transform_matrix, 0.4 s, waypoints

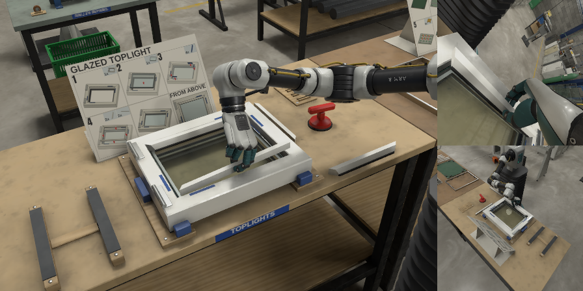R 442 -463 987, 27 -8 -96, -4 100 -9, 12, tips 15 32 124, 24 59 125, 7 59 125, -10 43 56, -22 42 51. Base. Camera 817 280 1697, -32 -72 -61, -89 44 -6
matrix: -0.961 -0.036 0.275 0.442 -0.059 0.995 -0.078 -0.463 -0.271 -0.091 -0.958 0.987; gripper: 0.012; thumb: 0.015 0.032 0.124; index: 0.024 0.059 0.125; middle: 0.007 0.059 0.125; ring: -0.010 0.043 0.056; little: -0.022 0.042 0.051
base: 0.000 0.000 0.000

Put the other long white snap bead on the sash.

matrix: -0.961 -0.035 0.276 0.449 -0.059 0.995 -0.078 -0.458 -0.272 -0.091 -0.958 0.979; gripper: 0.000; thumb: 0.016 0.045 0.120; index: 0.023 0.054 0.123; middle: 0.006 0.053 0.122; little: -0.021 0.042 0.051
